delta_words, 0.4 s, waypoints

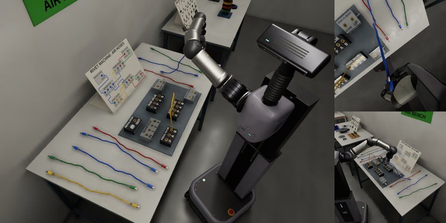R 206 789 1110, -19 46 -87, 46 82 33, 2, tips 15 29 90, 15 48 91, 6 38 52, -9 36 47. Base. Camera 1118, 3 76 65, 100 -4 0

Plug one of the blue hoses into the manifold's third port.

R left 10 down 1 away 4 cw 7 close 2t501518490i505481485m500500499r500501499 B500500500
